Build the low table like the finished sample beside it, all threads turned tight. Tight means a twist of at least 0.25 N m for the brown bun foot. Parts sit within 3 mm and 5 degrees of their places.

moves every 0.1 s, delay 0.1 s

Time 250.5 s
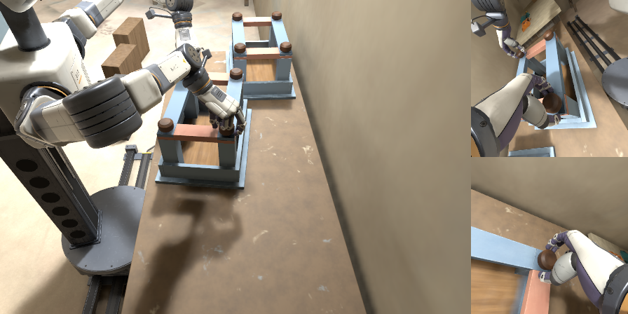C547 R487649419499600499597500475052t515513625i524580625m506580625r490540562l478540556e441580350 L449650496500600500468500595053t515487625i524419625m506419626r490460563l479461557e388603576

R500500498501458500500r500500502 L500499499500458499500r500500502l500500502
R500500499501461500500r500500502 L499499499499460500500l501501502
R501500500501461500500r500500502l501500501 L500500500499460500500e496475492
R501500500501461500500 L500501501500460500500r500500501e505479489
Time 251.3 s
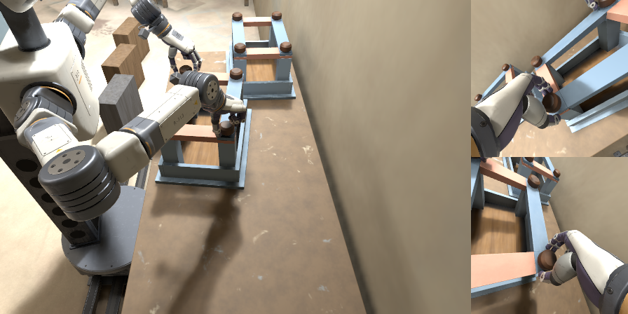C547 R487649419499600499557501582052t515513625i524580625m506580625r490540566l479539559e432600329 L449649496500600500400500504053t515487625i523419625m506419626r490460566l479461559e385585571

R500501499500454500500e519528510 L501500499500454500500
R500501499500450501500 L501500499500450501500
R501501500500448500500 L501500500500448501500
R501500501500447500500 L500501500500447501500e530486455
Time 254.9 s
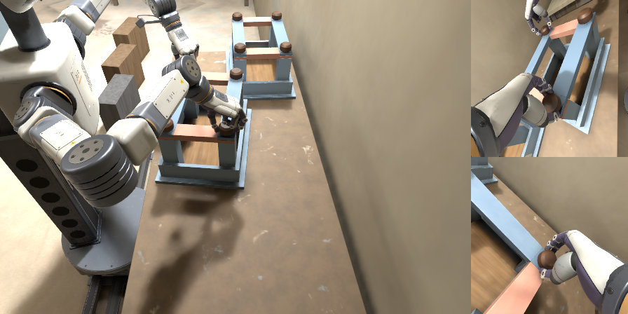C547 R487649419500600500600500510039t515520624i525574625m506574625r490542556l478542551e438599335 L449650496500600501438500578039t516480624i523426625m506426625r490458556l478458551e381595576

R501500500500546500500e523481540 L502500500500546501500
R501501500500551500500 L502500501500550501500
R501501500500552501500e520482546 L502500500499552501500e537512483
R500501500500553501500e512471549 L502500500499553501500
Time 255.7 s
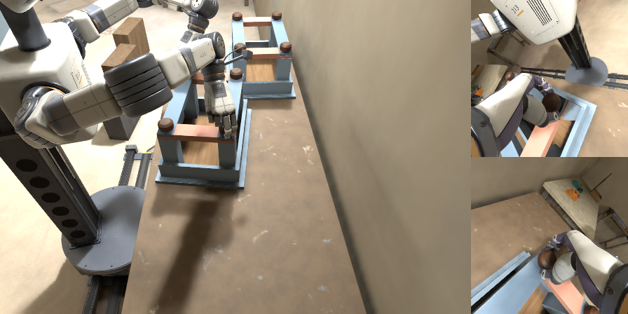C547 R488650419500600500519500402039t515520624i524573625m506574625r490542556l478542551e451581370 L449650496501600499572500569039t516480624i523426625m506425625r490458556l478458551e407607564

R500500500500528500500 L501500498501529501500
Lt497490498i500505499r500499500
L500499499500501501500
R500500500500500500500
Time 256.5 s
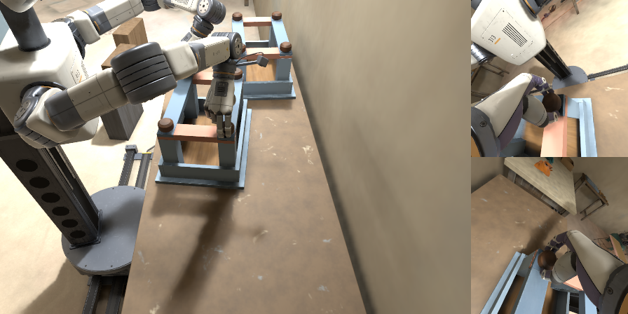C547 R488650419500600500485500401039t514519624i524573625m506574625r490542556l478542551e452580377 L449650496500600499591500541039t515480624i524426625m506425626r490457556l478458551e415607556

R500500500501469500500t500497500i500503500m500504500r500499500 L500500499500468500500t500504500i500497500m500497500e481498519
R500500499500454500500t500495500i500506500m500506500e490494478 L500500499500454501500t501506500i499495500m500495500
R499500499499448500500t500494500r500499502l500499501 L499499500500448501500t501506500i499495500r500500503l500501501
R499499500500447500500t500495500r500499506l500499504e486499464 L499499500500446500500t500504500i499497500r500501504l501502505
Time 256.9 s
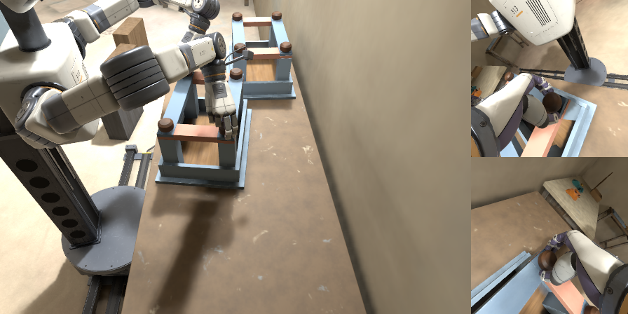C547 R488650419500600500537500407048t515515624i524578625m506579625r490542556l478542551e450578371 L450650496500600500559500581048t515484624i524422625m506421626r490457556l478458551e408606563

R499500500500447500500t500498500i499501500l500498504 L499500500500446500500r500502507l501503505
R500500499500448500500l501498506e482510454 L500499500499447500500m500500499l501502506e460490522
R500500499500450500500t500501500r500500502 L500499500499449500500r499500503l500500503
R499500499501452500500r500500502l501499504 L499499499499451500500r500500502l500500503e469482510
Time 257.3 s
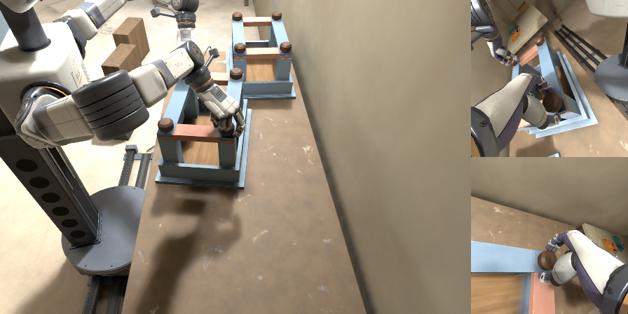C547 R488650419500600500592500460053t515512624i524580625m506580625r490541562l478540556e443580354 L450650496500600501484499599052t515487624i523420625m506419625r490459563l479461557e391604574

R499500499501456500500r500500502 L499500499499455500500r500500502e475475504
R500500499500459500500r500500502 L500500499499459500500
R501500500500461500500r500500502 L500500499500461500500
R501501500501460500500e486519478 L500500500500460500500r500501501
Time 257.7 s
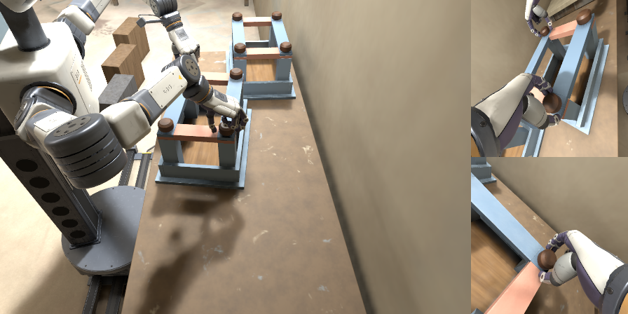C547 R487649419500600499597501524052t515513624i524580625m506580625r490541565l479539559e436589337 L449650496500600500428500569052t515487624i523420625m506419625r490459565l478461559e381595577

R501501499501460500500 L500499500500460500500
R501500499500461500500 L500499500500460500500e514487488
R501500499500460500500e502525492 L501500499500459500500
R501500500500459500500e508531496 L501501500500458500500
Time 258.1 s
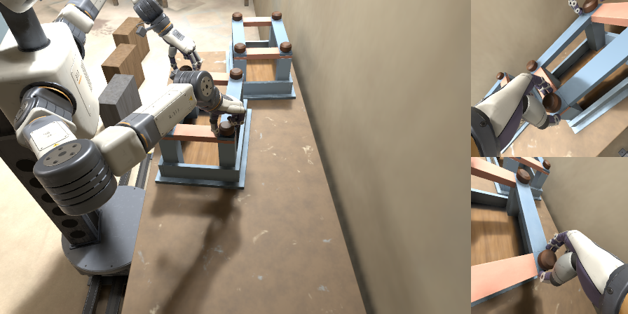C547 R487649419500600500568501573052t515513624i524580625m506580625r490540566l479539559e431596329 L449649495500600500402500518052t515487624i523420625m506419625r490460566l478461559e382587572

R501501499500456500500e514534502 L501500499500455500500
R501501499500453500500 L501500499500453500500l500500501
R500501499500450500500 L501500499500450500500
R501500500501448500500 L501501500500448501500e533481454
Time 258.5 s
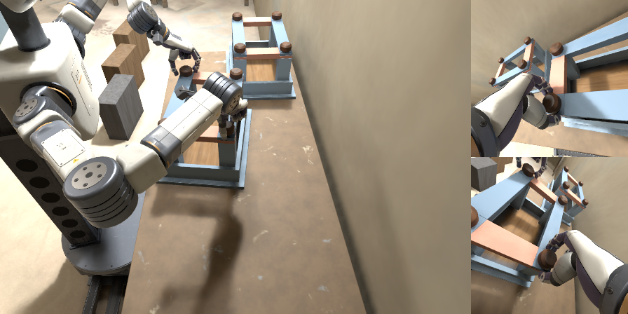C547 R488650419499600499509501600052t515513624i524580625m506580625r490540566l479539559e437608331 L449649495501600500411501454052t515487624i523420625m506419625r490460566l478461559e394577560

R501500501501446500500 L500501500500446501500
R500500501500446499500 L500500500500446501500
R500500501500446499500e528496542 L500500499500446501500e522494463
R500500501499448500500 L500501500500448501500e512486461
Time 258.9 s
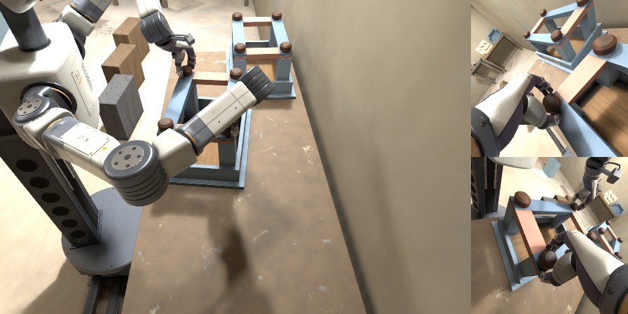C547 R488650419500600501435500576052t515513624i524580625m506580625r490540566l479539559e449611344 L449650495500600500471500404052t515487624i523420625m506419625r490460566l478461560e407572542

R500499501499463500500 L500500500500463500500e504485469
R500500500499483500500 L500499499500483500500
hold
hold
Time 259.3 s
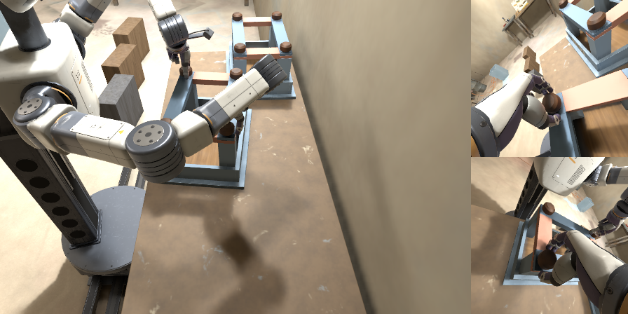C547 R488650419500600500409499542052t515513624i524580625m506580625r490540566l479539559e456610356 L449649495500600500514500401052t515487624i523420625m506419625r490460566l478461560e410567530

hold
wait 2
L500500501
hold
L500501501
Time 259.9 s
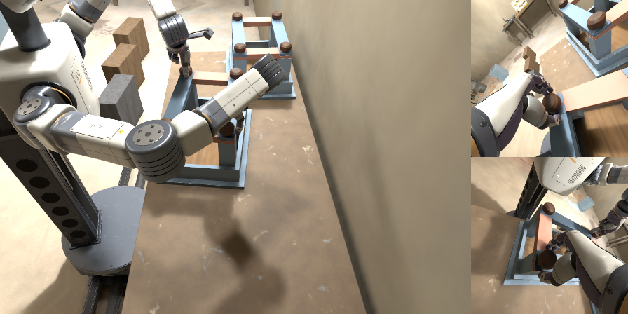C547 R488650419500600500409500542052t515513624i524580625m506580625r490540566l479539559e456609356 L449649495500600500514500401052t515487624i523420625m506419625r490460566l478461560e410567530

hold
hold
Rt500509500i500492500m500491500 Lt500491500i500508500m500508500
Rt501503500i500499500m500498500 L500499499500501500500t500488500i500512500m500511500
R500500500500502500500t501507499i500497499m500497499r500500499l500500499 L500499499500502500500m500511500
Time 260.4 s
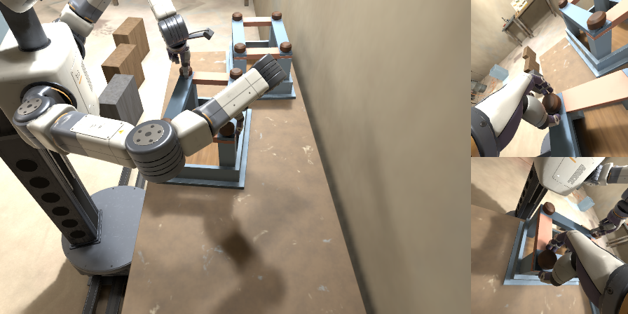C547 R488650419500600500409500542050t515514624i524579625m506579626r490540566l479539559e456609356 L449650496500600500514500401050t515486624i523421625m506421625r490460566l478461560e410567530

R500500500500504500500t500504500i500499500m500499500r500500501l500500501 L500500500500504500500t500498500i500500499m500499500l501500499
R500500500500510500500i501500500m500499500 L500500499500510500500t500493499i499502499m500500499r500500498l501500497
R500500500500518500500t500499500i500500501r500500501e492499485 L500500499500518500500t500489498i499503499m500502498r500500497
R500500499500532500500t501503500i500498500m500498499r500500499l501500499 L500500500500532500500t500490498
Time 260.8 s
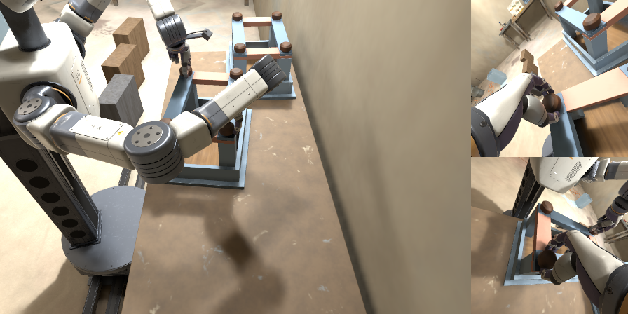C547 R488650419500600500413500549042t515520624i524576625m506577626r490540566l478539560e455610354 L449650495500600500506500400041t515481625i524425625m506425625r490460566l479461559e410567531

R500500499500545500500t501508499i499495500m500495499r500500497l501500497e477499463 L499500501500545500500t500490498i500507499m500507499r500500497l501500497
R499500500500551499500t501510499i499494499 L499499501500551499500r500500497e477501533
R499499500500553499500i499495499m500495499r500500497l501500497 L499499501500552500500t500489498m500506499
R500499500501552500500t501511498i499493499m500492498r500500497l501500497 L499500500500551500500r500500497l500500498e472513544
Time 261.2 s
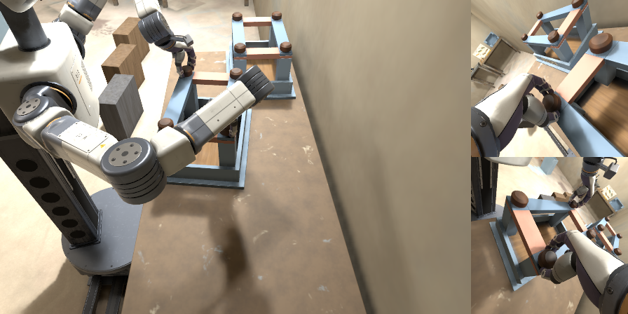C547 R488650419500600499455501589040t515521624i524575626m506576625r490540564l479539558e447609341 L449650495500600500449500414039t516480624i524426625m506426625r490460562l479461555e403567541

R500500500501552500500 L500500500499551500500
R500499500501549500500r500500497l500500498e477492480 L500500501499549500500t499489498r500499497l500500498e467524546
R500500500500546500500t500511498r500501497l500500498 L500500501500546500500
R500500500500544500500 L500500501500544500500
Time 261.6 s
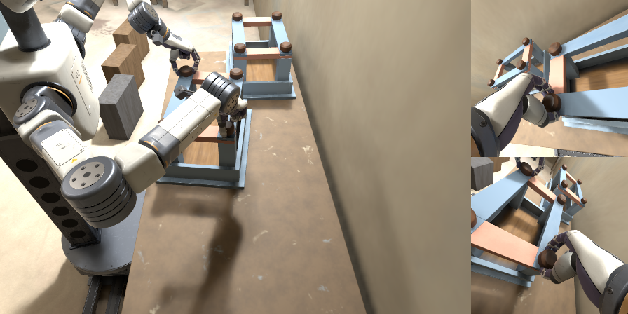C547 R487650419500600499529501596039t515521624i524575626m506575625r490540561l479539555e435607329 L449650495500600500404500472039t516480624i524426625m506426625r491460559l479461553e391575560

R500500500500544500500r500501497l500501498 L500500501499543500500t498489498r499499499l500499499e474526529
R501500500500543500500 L500500501499543500500
R501500500500542500500 L500500501499541500500
R501500500500541500500r500501499l500501499e512483516 L501500501499539500500r500499499l500499499
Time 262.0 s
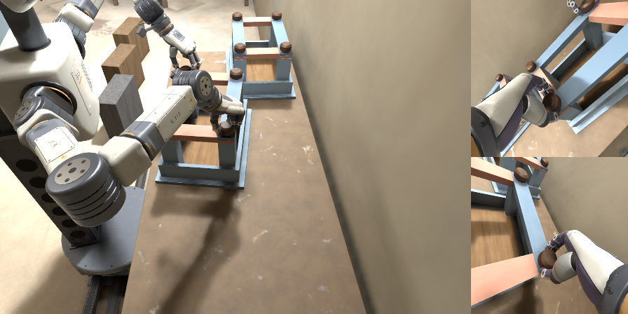C547 R487650419499600500580501560039t515521624i524575626m506575625r490541557l479540552e433603329 L449650496500600501407500536039t516480624i524426625m506425625r490459557l479460552e381585572

R501500500500540500500 L501500501499539501500e505535512
R501500500500541500500 L501500501499541501500
R501500500500542500500i499495499m500494499r499501499l500501499 L501500501499542501500r500499499l500499499
R501500500500547500500e522480539 L501500501500546501500
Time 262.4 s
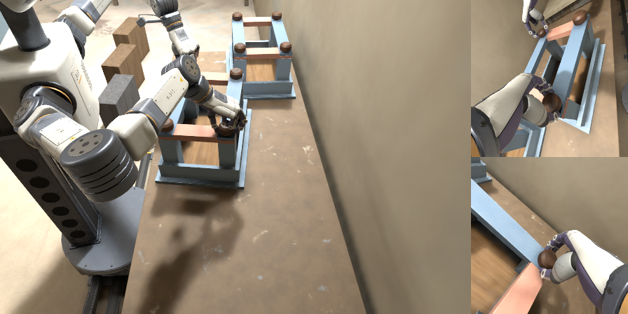C547 R487650419499600500600501504039t515520624i524574626m506575625r490542557l478541552e440596337 L449650496501600500442500582039t516480624i524426625m506425625r490458556l478459551e382598577

R501500500499551500500 L502500500500550501500
R501500500499552500500e521485546 L502500500499553501500e539513483
R501500500500552500500e515481546 L501500500499553501500
R501500499500553501500e508474547 L501500499500553501500
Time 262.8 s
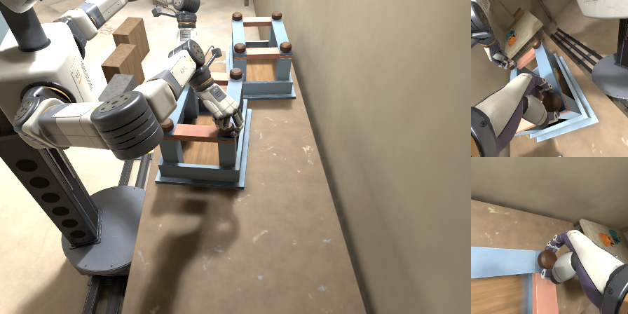C547 R487650420500600500578500437039t514520624i524574625m507575625r489543556l478542551e449589355 L449650496501600500511500599039t516479624i524426625m506425625r490457556l478458550e394605573

R500500499500553501500e504476545 L501500499501552501500
R500500499500553500500e503485538 L501500499501553501500
R500500499500548500500e501488532 L501500499501549501500
R500500499500531500500 L501500499500531502500
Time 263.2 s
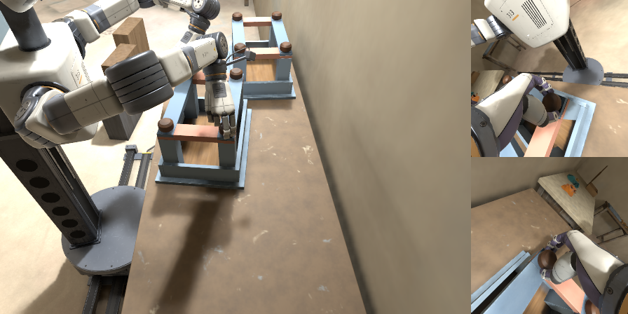C547 R488650420500600500511500401039t514520624i524574625m507575625r489543556l478542551e451580373 L449650496501600500577499563039t515479624i524426625m506425625r490457556l478458550e410607561

hold
L500499499501502501500
hold
hold
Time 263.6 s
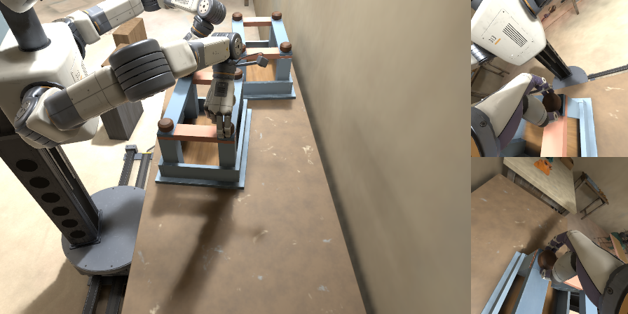C547 R488650420501600500484500401039t514520624i524574625m507574625r489543556l478542551e452578378 L449650496500600499592500540039t515479624i524426625m506425625r490457556l478458550e415607556

R500500500500494501500t502510499i500497500m499496499 L500500499500494500500t499493499i499505500m501505499
R500500499500486501500t501503500i500499500m500499500e496495496 L500500500500485500500t500498500i500502500m500502500
R500500499500469500500t499499500i500501500m500501500 L500500500500470500500t500501500i500499500m500499500
R500500499500455500500t499497500i500503500m501504500 L500500500500455500500t501503500i500497500m499497500e472498527
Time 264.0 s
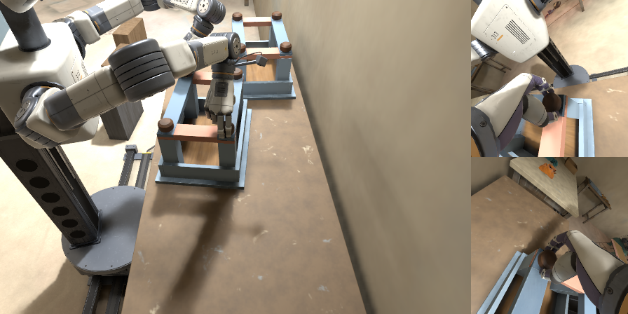C547 R488650420500600500493500400040t516519625i524574626m506574625r489543556l478542551e451578377 L449650496500600500587500548040t515480624i525426626m507425625r490457556l478458550e414607557

R499500500500448500500t498496500i500506500m500506500 L500500500500448500500t501505500i500495500m500495500
R499500500501446500500t499495500r500500503l501499504e486498462 L499499500500447500500t500506500i499495500m500495500r500500503l500502504e460495530
R499500500501446500500r500499504l500499503 L499499500500446500500i499497500m500498500r500501503l500501503
R499500499500447500500t500498500r500498507l501498506 L499499500499447499500r500502507l501502506e458490523
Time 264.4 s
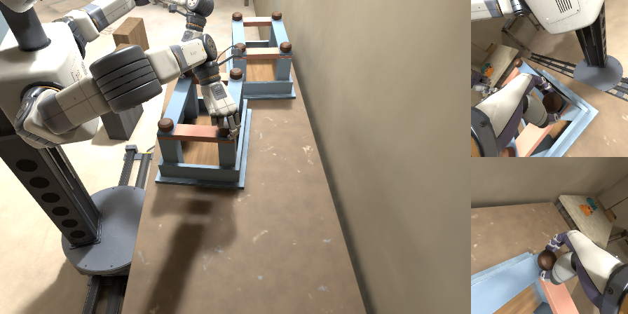C547 R488650419499600500560500420049t514515625i524579625m507580626r489543556l478541551e446576365 L450650496500600501535500594049t516484624i525421625m506420625r490457556l478459551e400606569

R500500500500449499500r500499504l500499503 L499500499499449499500r500501504l501501502
R500500500501450500500r500501503l500500503e484531449 L500500499499450500500l501502503e468482511
R500499499501454500500r500500502l500500502 L500500499499454500500r500500502l501501503e475474503
R500500498501458500500 L500499499500458500500
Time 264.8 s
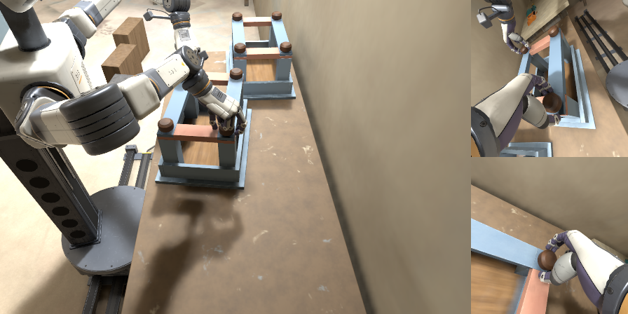C547 R487650420499600500599501484052t514513625i524580625m506580626r490541563l478540557e440584345 L449650496500600500460500592052t515487624i524420625m506420625r490459562l479461556e385601577

R500500499500461499500r500500502 L499499500500460500500r500500502
R501501500500462500500t501500500r500500502l501500501 L499500500500461500500r500500502l500500501
R501501500500461500500 L500500500500461500500
R501500499501460500500r500499501e493514488 L501500500500460500500l500499501e514487488
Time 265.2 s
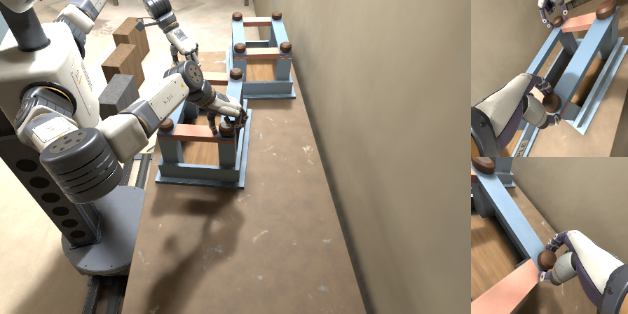C547 R487650419500600499590501543052t514513625i524580625m506580626r490541565l478540558e433594332 L449650496500600500415500553052t515487624i524420625m506420625r490459564l479462559e380590575

R501500499501459500500l500499501e498517492 L501500499500459500500r500501501
R501500500500459500500e507524498 L501500499500458500500
R501501499500457500500e514531503 L501500499500456500500
R501501499500454500500e519528510 L501500499500453500500
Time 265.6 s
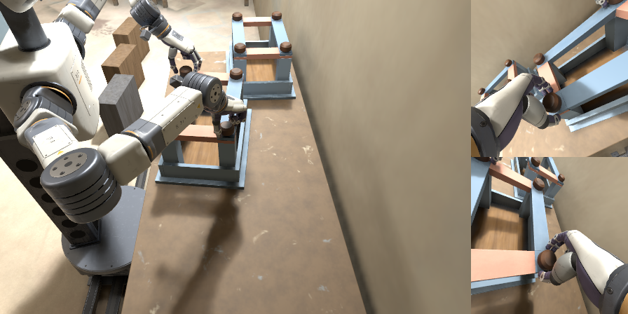C547 R487650419499600500551501586052t515513625i524580625m506580626r490541566l478539560e433602328 L449650496500600500400500496052t515487624i524420625m506420625r490460566l479461560e387583568

R500501499500450500500 L501500499500451500500
R500500500500447499500 L501500500500448500500
R500500501500446499500 L500501500500446501500e532487455
R500500501500446500500 L500501500500446501500
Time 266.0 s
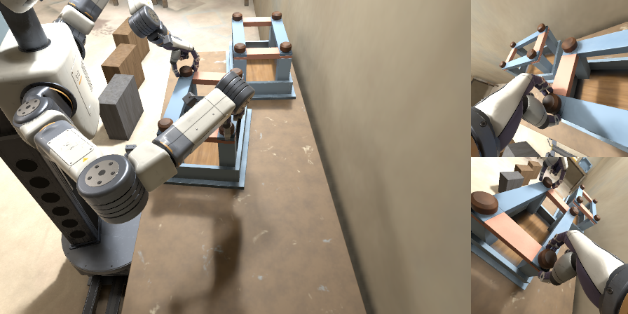C547 R488650419500600499482501598052t515513625i524580625m506580626r490540566l478539560e442611335 L449650495501600500427501432052t515487624i524420625m506420625r490460566l479461560e401574551

R501500501500447500500e528498541 L500501500500447501500e522494463
R501501501500447500500e525493543 L500501499500447501500e514488462
R500500501499461500500 L500499499500461500500e505486469
R499499500499482500500 L500499500500482500500
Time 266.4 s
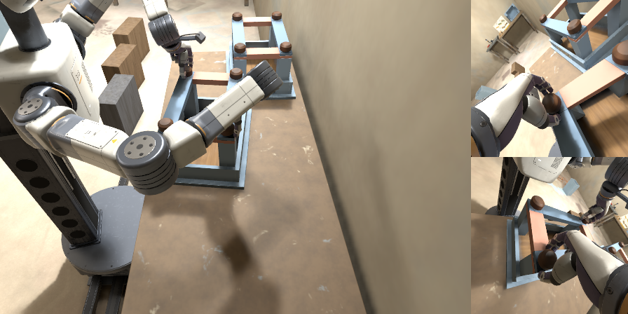C547 R488650419500600501417499556052t515513625i524580625m506580626r490540566l478539560e454611352 L449650495500600500498500400052t515487624i524420625m506420625r490460566l479461560e410569534

L499499500
hold
Rt500501500i500499500m500498500 Lt500499500i500501500m500501500
R501501500t500512500i500488500m500488500 Lt500488500i500512500m500512500
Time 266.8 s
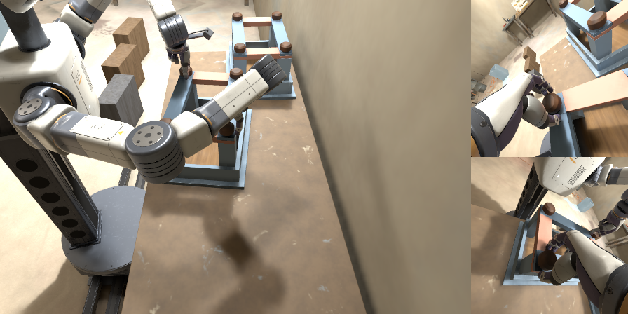C547 R488650419500600500409500542052t515513625i524580625m506580626r490540566l478539560e456610356 L449650495500600500514500401052t515487624i524420625m506420625r490460566l479461560e410568530

R501500500 Lt500496500i500502500m500502500
R501500500500502500500t500504500i500499500m500499500 L500500500500502500500t500491499i500504499m500504499r500499498l500500498
R501500500500503499500t500502499i499500499m500499498l501501499 L500501500500503500500t500499499i500502499m500502499r499500500l500501500
R501500500500508500500t500507498i499498499m500497498r500500497l501501497 L500501500500507500500t500495499i500506499m500505499r500500499l500500499
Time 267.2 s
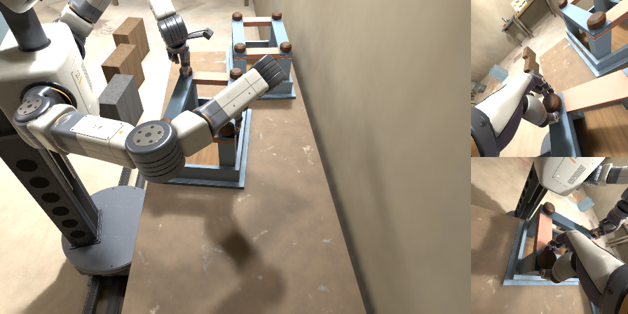C547 R488650419500600500410500543040t515519625i524574626m507575626r490540566l478539560e456610356 L449650496500600500513500401042t515482624i524424625m506424625r490460566l479461559e410568531

R501500500500514500500t501509498i499495499m500494498 L500500500500514500500t500491499i499507500m500507499r500500497l500500498
R500500500500526500500r500500497 L500500500500526500500t500489499r500500497l501500497e491495510
R500500499500541500500t501510498i499492499m499492498r500500497l501500498 L500500499500541500500r500500497l501499497
R500500499500549500500t500510498l501501498e474498461 L500500499500549500500t500488498r500500497l501499498
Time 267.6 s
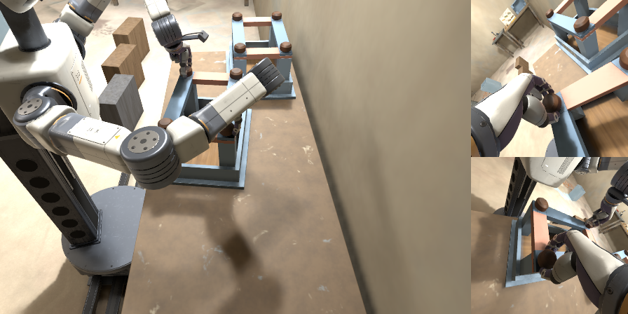C547 R488650419500600500421500562040t516520624i524575625m507575625r490540563l479540557e453610351 L449650496500600500491500400039t515481624i524427625m506427625r490460563l479461557e408567533

R500500500500552500500r500500497l501501498 L500500500499551500500t500489498i499506499l501499498
R500500500500552500500r500500497l500500498 L500500500499552500500r500500497l500500498e472510543
R501500499500553499500 L500501500500553500500
R501500499500550499500m500494499r500501497l500500498 L499500500500550500500r500499497l500500498
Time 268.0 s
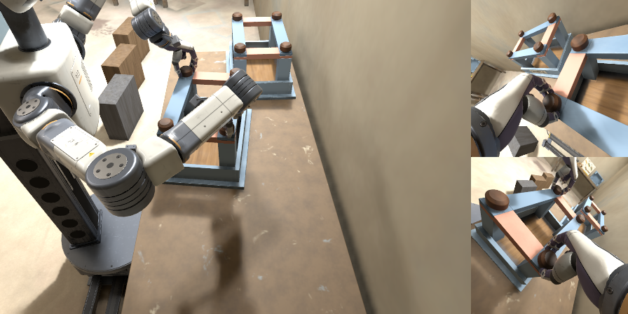C547 R488650419499600499485501599039t515520624i524574625m506574625r490541560l479540554e442610335 L449650495500600500425500434039t515480624i524426626m506426625r490460560l479460554e399569549

R501500500501547500500t500509499i499494499l500501498e480491484 L500500500500547500500e469525542
R501500500500544500500t500510498r500501498 L500501501500544500500
R500500499500544500500t500509499i499496499m500496499r500501498l500501499 L500500501500543500500r499499499l500499499e474525530
R500500499500545500500t500508499r500501499l500501499 L500500501500544500500
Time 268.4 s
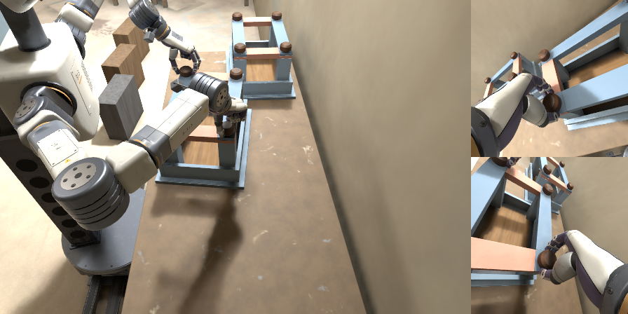C547 R488650419500600500552501586039t515519624i524573625m506574625r490541557l478541552e434606328 L449650495500600500400500498039t516480624i524426626m506426625r490459557l479460552e386579566

R500500500500542500500t500509499 L500500501500541500500
R501500500500540500500t500510498i499494499m500494498r500501499 L500500500499539500500t499490498r500499499l500499499
R501500500500540500500t500507499i500495500m500495499 L501500500499539501500e502532512
R501500500500541500500 L501500501500541501500
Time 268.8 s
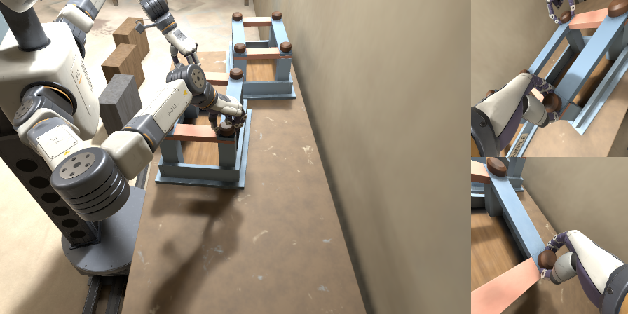C547 R487650419500600500592500540039t515520624i524574625m506574625r490542556l478542551e436602331 L449650496501600500417500556039t516480624i524426626m506426625r490458557l478459552e379589575

R501500500500542500500e520480531 L500500501500542500500
R500500500500545500500t501508499i499497499m500496499 L500500500500545500500
R500500500500549501500 L500500500500549501500
R501500500500551501500e522484545 L501500500500552501500
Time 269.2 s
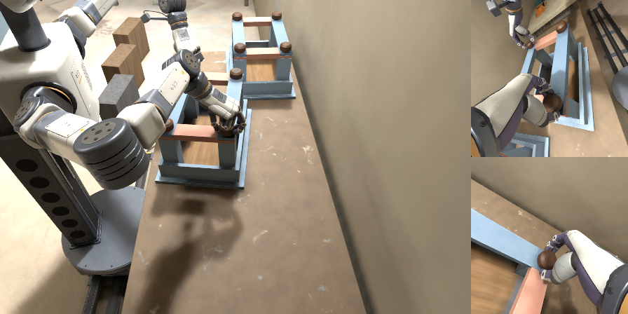C547 R488650419500600501597500478040t514519624i524573626m507574625r490543556l478542551e444594343 L449650496501600500465500594039t516480624i524426626m506426625r490458556l478458551e385601576

R500500500499553501500t502510498e516475549 L500500500500554500500t497490498r500499500
R500500500499553500500t503511498i499496499e509470550 L500500500500553500500
R500500500499553500500t504510499i499497500e504472547 L501500500500553500500t494490498
R501500500500553500500i499495499e503479542 L502501499501554500500
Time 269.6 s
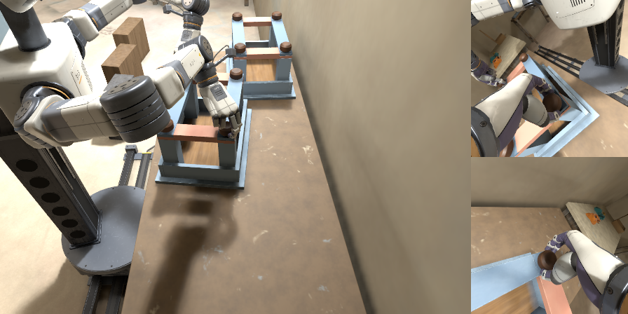C547 R488650419500600500555500417039t513519624i524574625m507574625r490543556l478542551e451585363 L449650496500600499540501592039t519480624i523426626m506426625r490457556l478458551e401606569

R502500500500553500500t506510498m499495499e503488535 L501501500501553500500
R502500500500539500500t507512498i499494499 L501500499500539500500
R500500500500519500500t505512498m499494499 L500500500501519500500
Ri499496499
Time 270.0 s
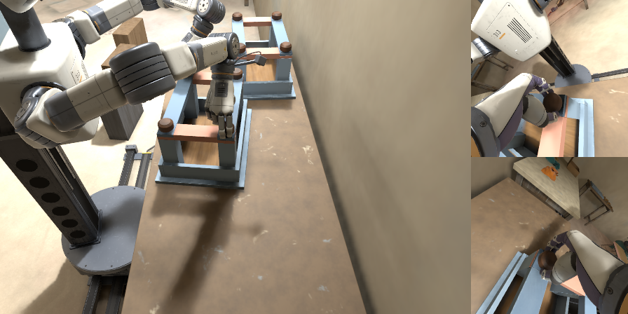C547 R488650419500600500488500401039t514519624i524572625m506574625r490543556l478542551e452579377 L450650495500600499590501544039t514480624i523425626m505427625r490457556l478458551e415607556

R499500501 Li500509499
Rt503512498 Lt499491499i500508499
R500500500501496500500t501505499i500498500m500498499 L500500501500497500500t499496499i500503499m501502499
R500500500501491500500t500499500i500500501m500501500 L500500501500491500500t501500500i499499500m500499500
